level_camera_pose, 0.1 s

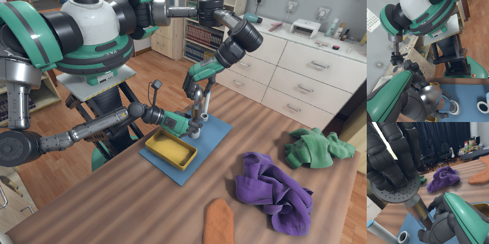R 63 490 500, 62 52 59, 69 0 -72, 28, tips 15 17 124, 15 77 126, 6 43 74, -10 40 66, -21 39 59. L 66 365 506, 0 100 -1, 100 0 -7, 24, tips 16 -26 124, 23 -65 126, 5 -65 125, -12 -64 122, -28 -60 109. Base. Camera 579, 3 71 71, 100 -4 0
R516622375562552559569500428028t500500500i500500500m500500500r500500500l500500500 L516591377500600499600500493024t500500500i500500500m500500500r500500500l500500500 B500500500

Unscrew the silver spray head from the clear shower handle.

R516622375555552566577500436028l499500500 L517591377501600500587500450010t501458481i497526490m500512496r501507497
